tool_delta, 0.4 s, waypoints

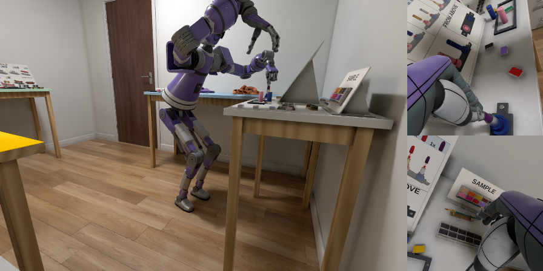R 242 -147 862, 0 100 0, 78 0 -62, 96, tips 15 -12 123, 21 106 124, 4 106 125, -13 107 122. L 438 -13 1314, 0 100 0, -11 0 99, 0, tips 15 -40 125, 17 -50 125, 6 -44 74, -10 -40 66. Base. Camera 929, 1 26 97, 100 -2 0

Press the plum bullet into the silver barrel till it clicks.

R500500500 L500501514500500500501t501494498i502509497m500500496r500500496 B500500500
